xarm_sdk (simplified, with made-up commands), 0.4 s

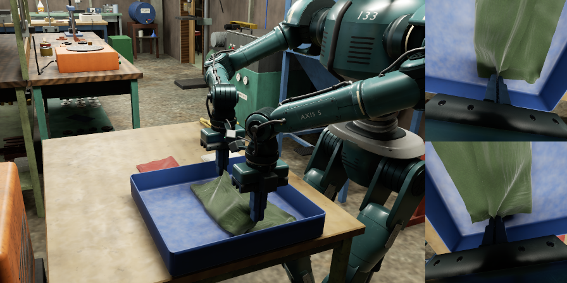R 431 -77 55, 0 -1 -100, 100 -5 0, 2. L 470 159 59, 1 0 -100, -100 8 -1, 2. Base. Camera 891 757 518, -43 -83 -37, -89 45 2
right.set_servo_cartesian([431.3, -77.3, 54.8, 180.0, 0.5, 86.9])
right.set_gripper_position(16)
left.set_servo_cartesian([470.3, 159.0, 59.1, -179.3, 0.2, -94.6])
left.set_gripper_position(18)
base.move(0.0, 0.0, 0.0)

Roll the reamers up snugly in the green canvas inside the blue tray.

right.set_servo_cartesian([425.0, -77.0, 42.5, 180.0, 0.4, 87.0])
right.set_gripper_position(24)
left.set_servo_cartesian([464.8, 159.2, 46.2, -179.4, 0.2, -94.7])
left.set_gripper_position(25)
